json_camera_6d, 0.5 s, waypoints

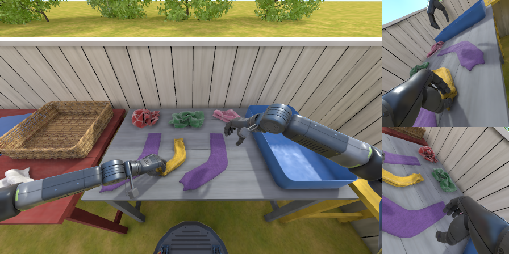R 192 52 586, 0 70 71, -50 -62 61, 50, tips 15 14 125, 21 80 125, 4 79 125, -13 80 122, -27 82 109. L -142 212 614, 20 57 80, -75 61 -25, 12, tips 15 -30 125, 21 -55 126, 4 -59 126, -13 -56 122, -27 -65 110. Base. Head 0 43. Camera 1386, 0 -70 -71
{"right": {"position": [0.192, 0.052, 0.586], "rotation": [-0.868, 0.352, -0.350, -0.496, -0.619, 0.608], "gripper": 0.050, "thumb": [0.015, 0.014, 0.125], "index": [0.021, 0.080, 0.125], "middle": [0.004, 0.079, 0.125], "ring": [-0.013, 0.080, 0.122], "little": [-0.027, 0.082, 0.109]}, "left": {"position": [-0.142, 0.212, 0.614], "rotation": [0.635, 0.546, -0.546, -0.747, 0.615, -0.253], "gripper": 0.012, "thumb": [0.015, -0.030, 0.125], "index": [0.021, -0.055, 0.126], "middle": [0.004, -0.059, 0.126], "ring": [-0.013, -0.056, 0.122], "little": [-0.027, -0.065, 0.110]}, "base": [0.000, 0.000, 0.000], "head": [-0.001, 0.751]}

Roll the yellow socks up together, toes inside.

{"right": {"position": [0.192, 0.052, 0.586], "rotation": [-0.868, 0.352, -0.350, -0.496, -0.619, 0.608], "gripper": 0.050, "thumb": [0.015, 0.014, 0.124], "index": [0.021, 0.080, 0.125], "middle": [0.004, 0.079, 0.125], "ring": [-0.013, 0.080, 0.122], "little": [-0.027, 0.082, 0.109]}, "left": {"position": [-0.139, 0.210, 0.618], "rotation": [0.635, 0.546, -0.547, -0.734, 0.647, -0.206], "gripper": 0.000, "thumb": [0.015, -0.041, 0.124], "index": [0.021, -0.047, 0.125], "middle": [0.004, -0.049, 0.125], "ring": [-0.013, -0.048, 0.122], "little": [-0.028, -0.053, 0.110]}, "base": [0.000, 0.000, 0.000], "head": [-0.001, 0.751]}
